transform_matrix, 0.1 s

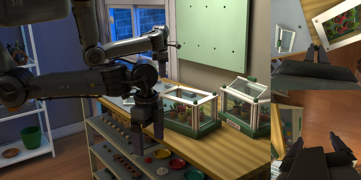R 463 22 219, 0 0 -100, 0 -100 0, 94. L 152 606 231, 0 1 -100, 67 -74 0, 17. Base. Camera 910 -600 643, -58 75 -32, 80 59 -7
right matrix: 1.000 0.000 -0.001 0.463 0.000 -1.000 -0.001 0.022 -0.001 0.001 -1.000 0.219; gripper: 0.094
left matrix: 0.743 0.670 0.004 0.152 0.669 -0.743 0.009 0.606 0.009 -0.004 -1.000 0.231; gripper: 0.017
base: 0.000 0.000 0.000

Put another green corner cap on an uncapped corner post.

right matrix: 1.000 0.000 0.000 0.463 0.000 -1.000 0.000 0.022 0.000 0.000 -1.000 0.219
left matrix: 0.777 0.629 -0.003 0.166 0.629 -0.777 -0.001 0.560 -0.003 -0.001 -1.000 0.223; gripper: 0.000
